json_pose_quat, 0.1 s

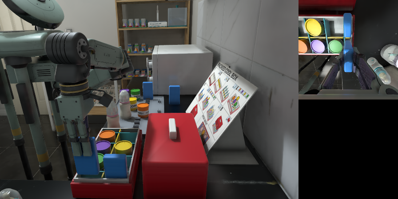R 392 -519 155, 0 0 -100, -17 -98 0, 20. Base. Camera 514 -997 451, 10 93 -35, 99 -12 -3
{"arm": {"position": [0.392, -0.519, 0.155], "rotation": [0.001, 0.996, -0.088, 0.000], "gripper": 0.020}, "base": [0.000, 0.000, 0.000]}

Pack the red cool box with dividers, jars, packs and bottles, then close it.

{"arm": {"position": [0.392, -0.519, 0.128], "gripper": 0.011}}
